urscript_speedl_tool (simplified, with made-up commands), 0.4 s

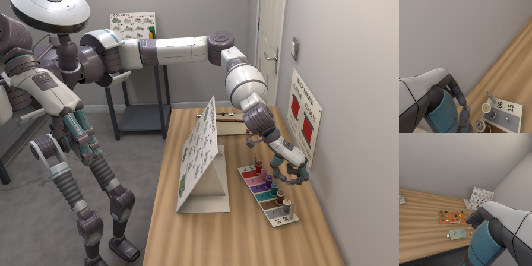R -295 374 576, 0 100 0, 77 0 -64, 119, tips 21 -14 152, 30 130 154, 6 130 155. L 280 739 834, 4 100 -3, -90 5 43, 3, tips 24 -41 133, 27 -73 135, 9 -54 85. Base. Camera 1643, -2 53 85, 100 4 0

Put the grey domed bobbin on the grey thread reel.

right: speedl(in_tool([0.000, 0.000, 0.000, 0.00, 0.00, 0.00]), a=5)
right: rq_move(0)
right: set_thumb([0.000, 0.000, 0.000])
right: set_index([0.000, 0.000, 0.000])
right: set_middle([0.000, 0.000, 0.000])
left: speedl(in_tool([0.081, -0.018, 0.056, 0.00, 0.00, 0.02]), a=5)
left: rq_move(255)
left: set_thumb([0.000, 0.000, 0.000])
left: set_index([0.000, 0.000, 0.000])
left: set_middle([0.000, 0.002, -0.003])
set_base([0.000, 0.000, 0.000])
